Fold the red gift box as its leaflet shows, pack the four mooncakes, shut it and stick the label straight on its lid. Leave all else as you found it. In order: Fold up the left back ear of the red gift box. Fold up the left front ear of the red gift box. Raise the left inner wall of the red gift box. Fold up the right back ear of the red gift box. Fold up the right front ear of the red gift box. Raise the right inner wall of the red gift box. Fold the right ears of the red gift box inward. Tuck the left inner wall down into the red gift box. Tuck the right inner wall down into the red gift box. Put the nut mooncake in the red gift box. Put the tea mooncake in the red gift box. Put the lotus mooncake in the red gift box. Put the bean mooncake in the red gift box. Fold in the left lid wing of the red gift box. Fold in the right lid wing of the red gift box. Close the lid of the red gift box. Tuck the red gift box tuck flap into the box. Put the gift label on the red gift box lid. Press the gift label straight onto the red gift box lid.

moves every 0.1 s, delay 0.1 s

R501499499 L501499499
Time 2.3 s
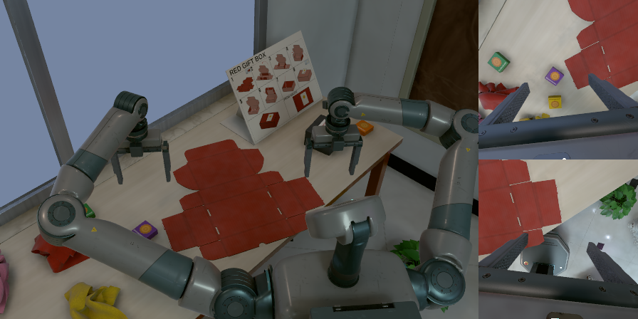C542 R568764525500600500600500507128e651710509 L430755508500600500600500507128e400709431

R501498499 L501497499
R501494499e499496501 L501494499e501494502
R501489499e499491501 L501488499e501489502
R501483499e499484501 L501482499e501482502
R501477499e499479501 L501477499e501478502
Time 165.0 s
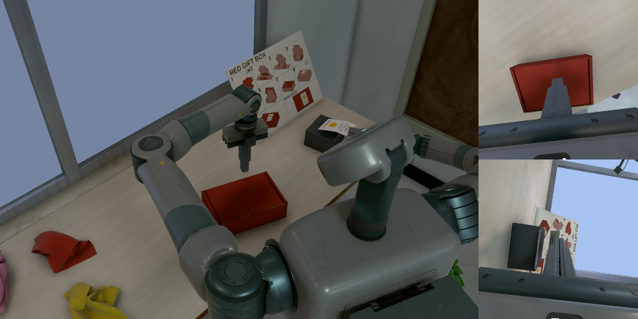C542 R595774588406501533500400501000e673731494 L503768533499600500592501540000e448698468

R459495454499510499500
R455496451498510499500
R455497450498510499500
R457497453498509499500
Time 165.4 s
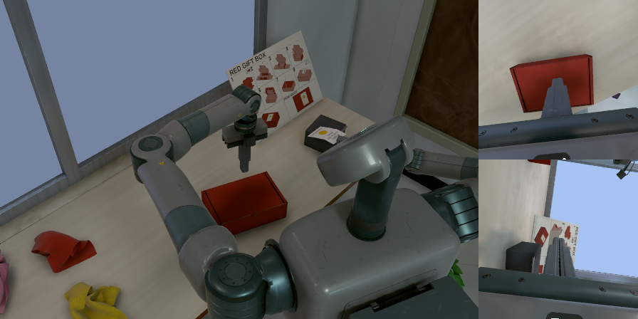C542 R582773573410502544499400502000e685730483 L503768533499600500592501540000e448698468

R459498456499509499500e502534470
R461498458499508499500e494548464
R462498458499508499500
R462498458499508499500
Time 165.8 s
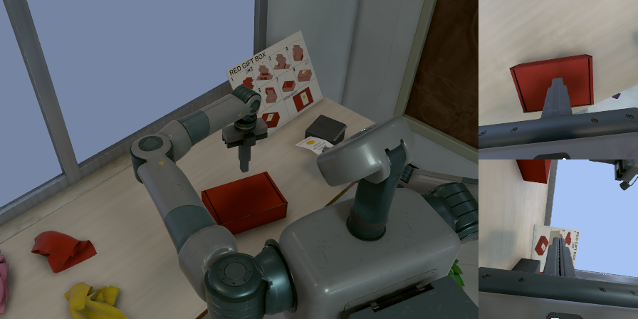C542 R568772559416505554498400505000e687740472 L503768533499600500592501540000e448698468

R464497458499508499500
R464497458499509499500e445583432
R463497457499510499500e436574433
R460497455499512499500e425567433
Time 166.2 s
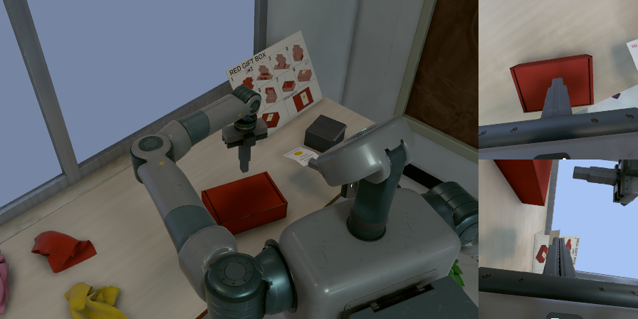C542 R555772544421507561496400506000e675768450 L503768533499600500592501540000e448698468

R458497454499512499500e416559430
R456497454499512499500
R453499456499510499500
R449500458499508499500
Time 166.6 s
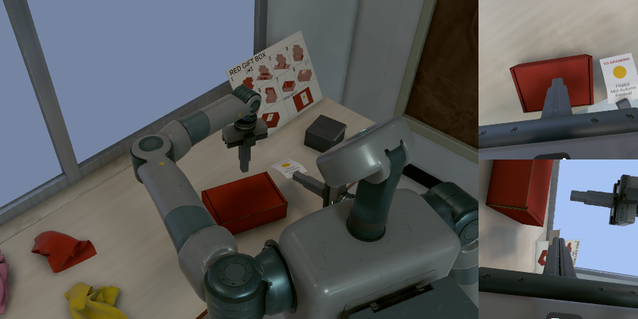C542 R541772529430509571496400508000e649789426 L503768533499600500592501540000e448698468

R445503463499505500500
R441504467e426508459
R439506470e432503465
R441506473e438499470
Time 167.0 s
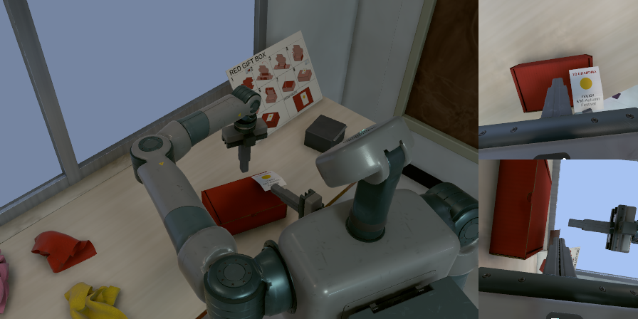C542 R523773517434510575496401510000e622796407 L503768533499600500592501540000e448698468

R458504480
R477501489
hold
hold
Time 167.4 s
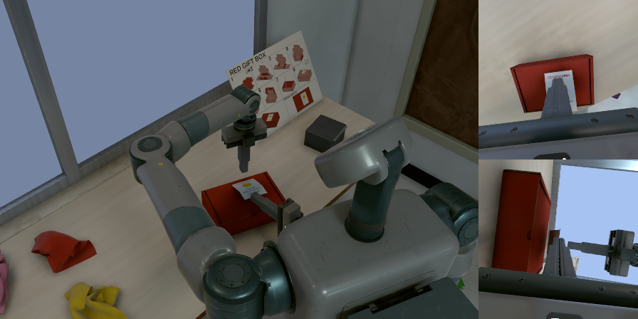C542 R509775511435510575496401509000e606796398 L503768533499600500592501540000e448698468

hold
hold
hold
hold
R502500500
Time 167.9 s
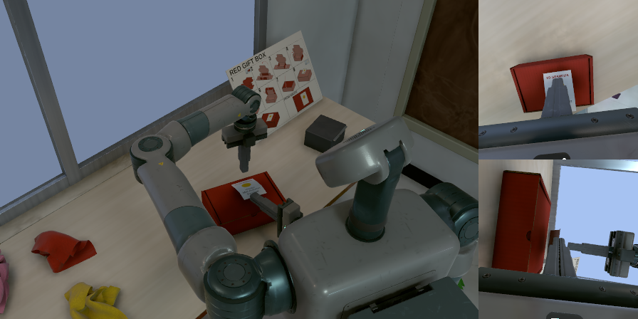C542 R509775511434510575496401510000e605796399 L503768533499600500592501540000e448698468

R502501501
hold
hold
hold
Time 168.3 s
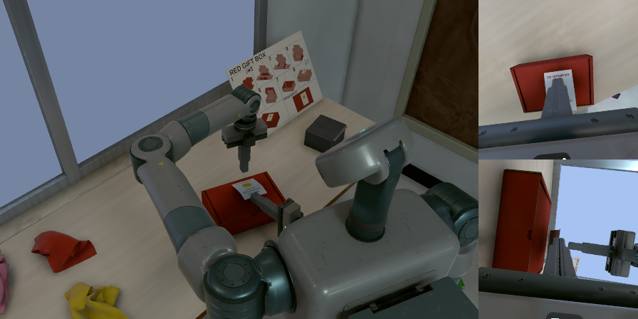C542 R510775511434510575496401510000e606796399 L503768533499600500592501540000e448698468

R501506499 L500511499
R501513500 L501524499
R501519500 L501535499
R501519500 L501537500
R501514500500500499500 L501533500
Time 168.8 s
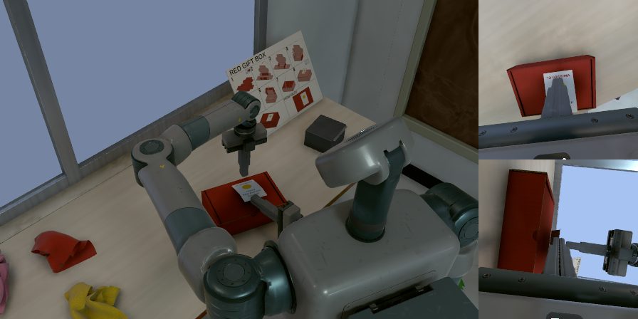C542 R510779511434510575496401510000e607796399 L503774533499600500592501540000e449701468

R501507499 L500528499
L500522499
L500517499
R500498499 L501510499
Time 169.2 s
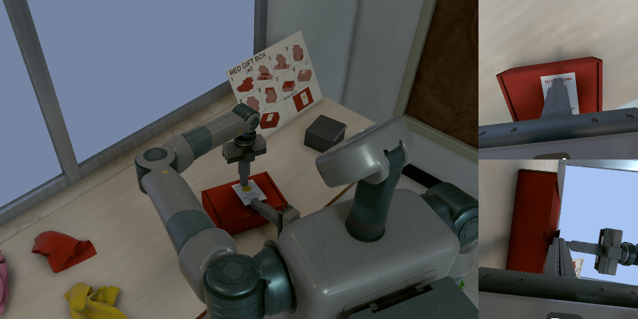C542 R510782512434510575496401510000e608796398 L503785533499600500592501540000e450707468

R502496498
R507496492 L501504499500500499500
R513497485500500500510
R519497479501500500509
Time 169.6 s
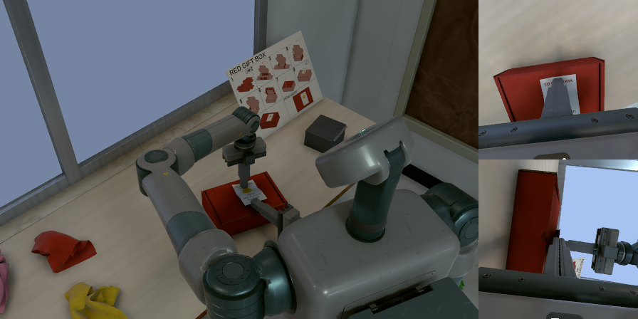C542 R510782512434511575495401510000e608796398 L503787533500600500592500540000e450708468

R520498478
R514499486
hold
hold
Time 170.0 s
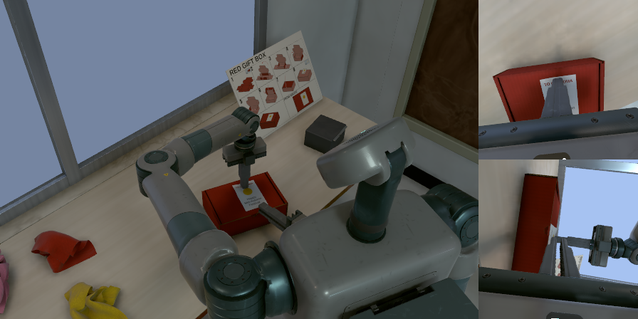C542 R516781505434510575495401509009e615794392 L503787533500600500592500540000e450708468

R504498499 L499503499
R521494497 L500497497
R542488495 L501492494
R558484493e556490495 L505492485
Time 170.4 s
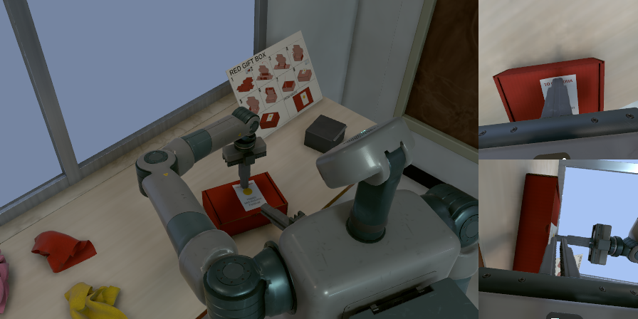C542 R519781505434510575495401509009e617794392 L503787533500600500592500540000e450708468

R565481491 L509494478
R565481490 L508503480
R561482492 L504510487
R542487495 L502510495
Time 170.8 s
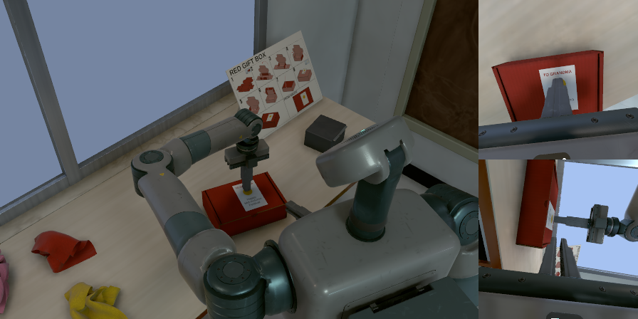C542 R539776502434510575495401510009e638789390 L505785528500600500592500540000e447708466

R522493498500500501540 L501504498
R507497499500500501540 L501497497
R501499499500501500540 L503491493
R500499499500501500522 L506491485
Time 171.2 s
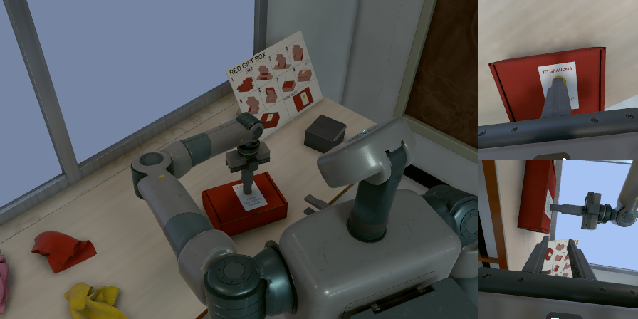C542 R550773501434510574496401510049e650785390 L506787526500600500592500540000e447709466

L509494478
L507504480
L504510487
L501510495
